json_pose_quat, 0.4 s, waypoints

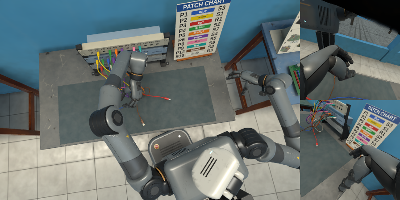R 310 -419 224, -7 29 -95, 98 18 -2, 96, tips 17 -13 122, 29 106 123, 6 107 125, -18 107 121. L 453 190 321, -6 75 -65, 99 15 8, 20, tips 16 -28 123, 25 -65 124, 6 -65 124, -13 -40 67. Base. Camera 231 141 1196, 20 -8 -98, -40 -92 0
{"right": {"position": [0.310, -0.419, 0.224], "rotation": [0.123, -0.634, -0.758, -0.091], "gripper": 0.096, "thumb": [0.017, -0.013, 0.122], "index": [0.029, 0.106, 0.123], "middle": [0.006, 0.107, 0.125], "ring": [-0.018, 0.107, 0.121]}, "left": {"position": [0.453, 0.190, 0.321], "rotation": [0.291, -0.581, -0.700, -0.297], "gripper": 0.020, "thumb": [0.016, -0.028, 0.123], "index": [0.025, -0.065, 0.124], "middle": [0.006, -0.065, 0.124], "ring": [-0.013, -0.040, 0.067]}, "base": [0.000, 0.000, 0.000]}

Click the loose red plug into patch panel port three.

{"right": {"rotation": [0.120, -0.636, -0.757, -0.094], "index": [0.029, 0.106, 0.124]}, "left": {"position": [0.444, 0.140, 0.292], "rotation": [0.309, -0.407, -0.827, -0.234], "gripper": 0.021, "thumb": [0.017, -0.028, 0.123], "index": [0.025, -0.066, 0.125]}}
